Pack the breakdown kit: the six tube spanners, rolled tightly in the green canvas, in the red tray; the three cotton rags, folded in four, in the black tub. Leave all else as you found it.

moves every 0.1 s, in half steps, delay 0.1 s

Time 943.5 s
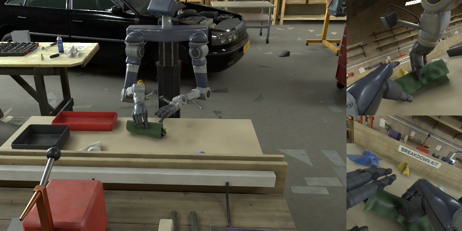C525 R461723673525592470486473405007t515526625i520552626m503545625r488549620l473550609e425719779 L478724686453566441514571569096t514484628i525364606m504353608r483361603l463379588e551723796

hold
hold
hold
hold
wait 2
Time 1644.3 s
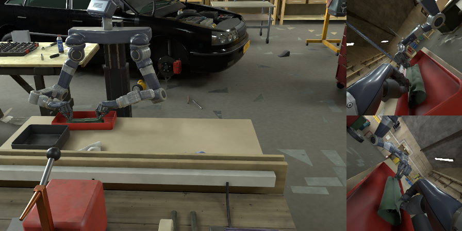C525 R347723704551582474584446495000t514540625i521550625m506551627r490543556l478542551e307714787 L390722705446582481584554495000t514459625i527452625m507448627r490457556l478458551e475717774

hold
R492498500 L508500500501500499500
hold
hold
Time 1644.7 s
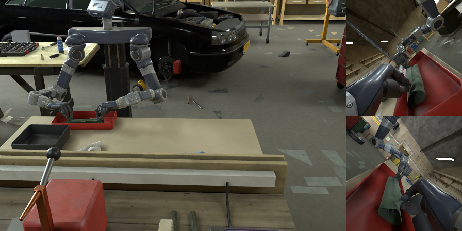C525 R347723704552582476584446495000t514540625i521550625m506551627r490543556l478542551e306713786 L390722705446582483584554495000t514459625i527452625m507448627r490457556l478458551e476717773

hold
hold
hold
hold
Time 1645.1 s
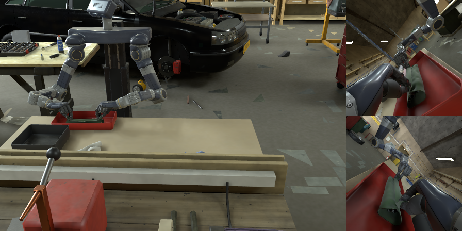C525 R347723703552582476584446495000t514540625i521550625m506551627r490543556l478542551e306713786 L390723705446582483584554495000t514459625i527452625m507448627r490457556l478458551e476717773

hold
hold
hold
hold
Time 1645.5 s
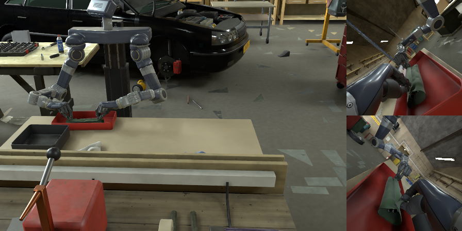C525 R347723703552582476584446495000t514540625i521550625m506551627r490543556l478542551e306713786 L390723705446582483584554495000t514459625i527452625m507448627r490457556l478458551e476717773

hold
hold
hold
hold
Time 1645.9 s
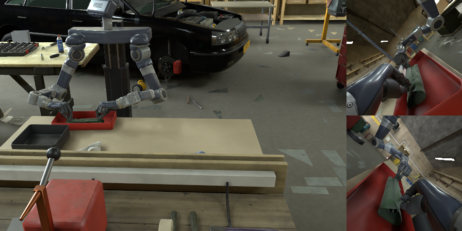C525 R347723703552582476584446495000t514540625i521550625m506551627r490543556l478542551e306713786 L390722705446582483584554495000t514459625i527452625m507448627r490457556l478458551e476717773

hold
hold
hold
hold
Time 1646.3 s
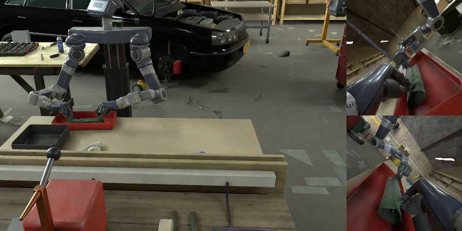C525 R347723703552582476584446495000t514540625i521550625m506551627r490543556l478542551e306713786 L390723705446582483584554495000t514459625i527452625m507448627r490457556l478458551e476717773

hold
hold
hold
hold
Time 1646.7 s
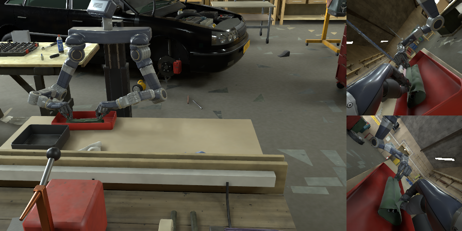C525 R347723703552582476584446495000t514540625i521550625m506551627r490543556l478542551e306713786 L390723705446582483584554495000t514459625i527452625m507448627r490457556l478458551e476717773

hold
hold
hold
hold
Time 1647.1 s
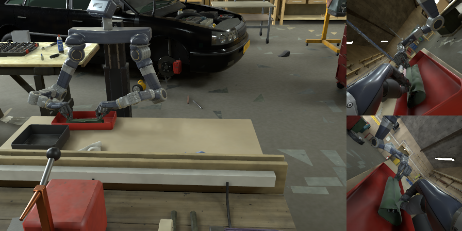C525 R347723703552582476584446495000t514540625i521550625m506551627r490543556l478542551e306713786 L390723705446582483584554495000t514459625i527452625m507448627r490457556l478458551e476717773

hold
hold
hold
hold
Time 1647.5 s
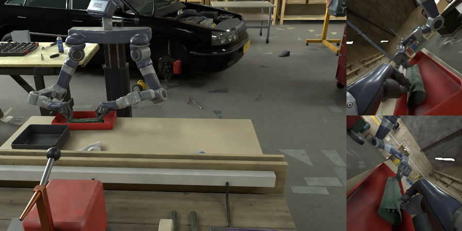C525 R347723703552582476584446495000t514540625i521550625m506551627r490543556l478542551e306713786 L390723705446582483584554495000t514459625i527452625m507448627r490457556l478458551e476717773

hold
hold
hold
hold
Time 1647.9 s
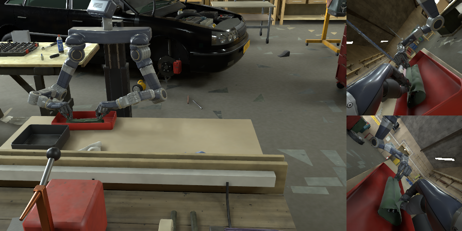C525 R347723703552582476584446495000t514540625i521550625m506551627r490543556l478542551e306713786 L390723705446582483584554495000t514459625i527452625m507448627r490457556l478458551e476717773

hold
hold
hold
hold
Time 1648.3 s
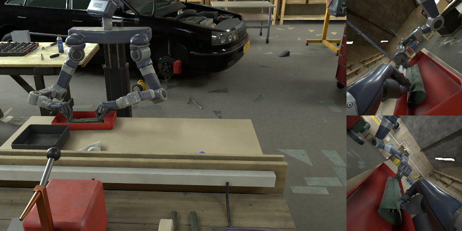C525 R347723703552582476584446495000t514540625i521550625m506551627r490543556l478542551e306713786 L390723705446582483584554495000t514459625i527452625m507448627r490457556l478458551e476717773

hold
hold
hold
hold
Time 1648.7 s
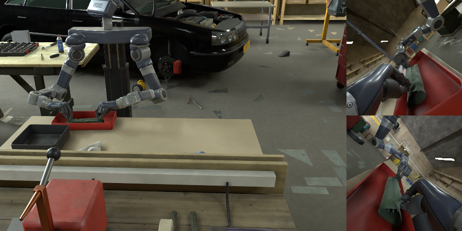C525 R347723703552582476584446495000t514540625i521550625m506551627r490543556l478542551e306713786 L390723705446582483584554495000t514459625i527452625m507448627r490457556l478458551e476717773

hold
R493498502 L508500500
R496500502 L508502500
L506502500
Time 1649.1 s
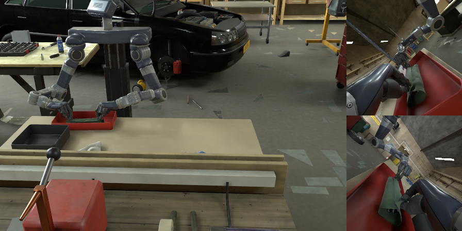C525 R347723704552582476584446495000t514540625i521550625m506550627r490543556l478542551e306713787 L390723705446582483584554495000t514459625i526452625m507448627r490457556l478458551e475717773

R497500503 L504504501
R497500503 L503504503
R499502504 L503502503
L503500503
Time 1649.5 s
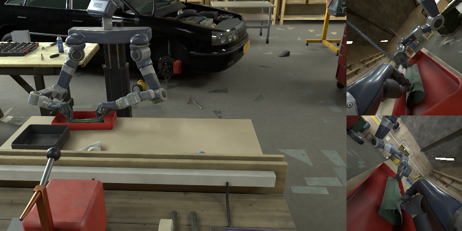C525 R347723704552582476584446495000t514540625i521550625m506550627r490543556l478542551e307714787 L390724705446582483584554495000t514459625i526453625m507449627r490457556l478458551e475717773

R499500501
L504500501
R499498501
hold
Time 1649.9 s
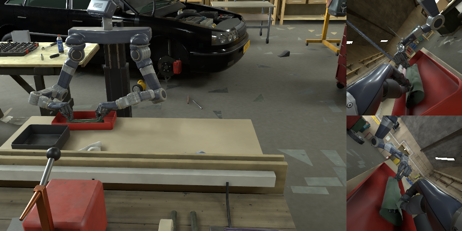C525 R347723704551582476584446495000t514540625i521550625m506550627r490543556l478542551e307714787 L390724705446582482584554495000t514459625i526453625m507449627r490457556l478458551e475717774

hold
hold
R501498501500500500500 L501498501
hold
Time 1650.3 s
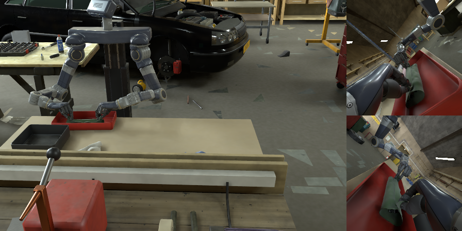C525 R347723704551582476584446495000t514540625i521550625m506550627r490543556l478542551e307714787 L390724705446582483584554495000t514459625i526453625m507449627r490457556l478458551e475717773

hold
hold
R501498501 L501498501
hold
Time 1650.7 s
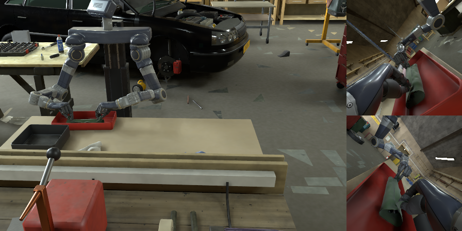C525 R348723704552582476584446495000t514540625i521550625m506550627r490543556l478542551e307714787 L389724705446582482584554495000t514459625i526453625m507449627r490457556l478458551e475717773

L501500501
hold
hold
Rt503521491i499490496m499491493r500500501l500500501 Lt503480491i495506497m498510493r500500501l501501501
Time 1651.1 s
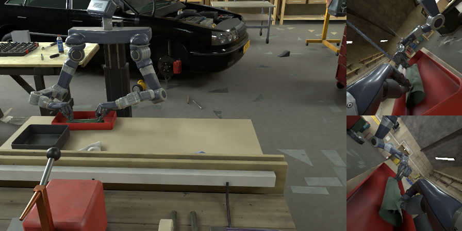C525 R348723704551582476584446495000t514540625i521550625m506550627r490543556l478542551e307714787 L389724705446583482584554495000t514459625i526453624m507449627r490457556l478458551e475717773

Rt502502497i503507500m500507497r500499504 Lt502500497i498491501m499495497r500500504l501502503
Rt501485500i503519501m500518500r500498508l501497505 Lt501517499i500480501m500482499r500501506l500501505
Rt501480500i501521500m499519499r500499505l501498505 Lt502521500i500478500m500480499r500502508l500501504
Rt500481501i500518499m500516500l500499503 Lt500519501i499482500m500484500
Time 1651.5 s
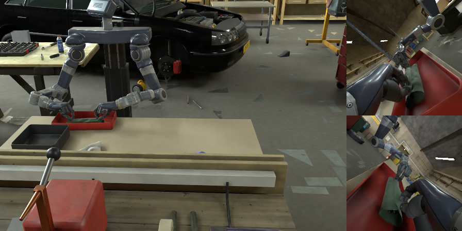C525 R348723704551582476584446494021t515529625i524565626m506565626r490541563l479539556e307714787 L390724705446583482584554495021t515471624i525436625m506433626r490459562l478460556e475717773

Rt500492500i500508499m500507499r500500502l500500502 Lt500508501i499492500m500494500r500501503l500500502
Ri500502500l500500502 Lt500502500r500500501
Rr500500502 Lr500500501l500500502
Rr500500502l500500502 Ll501500501
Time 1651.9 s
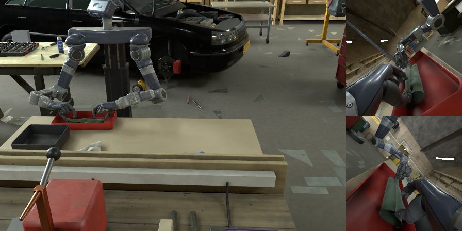C525 R348723704551582476584446494037t515521625i524573626m506572625r490541565l478539558e307714787 L390724705446583482584554495036t515479624i524428625m506427625r490460566l478460558e475717773

hold
Ll501501501
hold
R500500503
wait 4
R493498502 L507498501
R487496502 L514498502
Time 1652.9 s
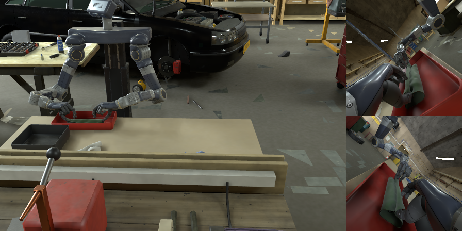C525 R347723704551582476584446495036t515521625i523572626m506572625r490541566l478539559e307714787 L390724705446583483584554495036t515479624i524428625m506427625r490460566l479461559e475717773

R483494504 L518496501
R482494502 L518494501
R482494502 L520492502
R483492504 L520492502
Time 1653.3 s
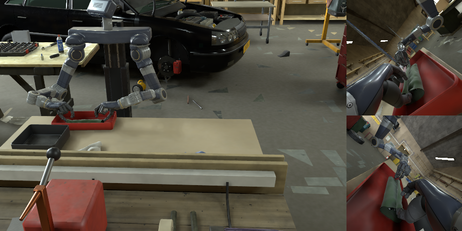C525 R343722704551582476584446494036t515521625i523572626m506572625r490541566l478539559e305713787 L393723705446582482584554495036t515479624i524428625m506427625r490460566l479461559e476717775

R483490504503498500500 L518492501503502500500
R483490504506496500500 L517492499506504500500
R483490504508494500500 L516492501507506501500
R485488502508494500500 L516490501507506501500
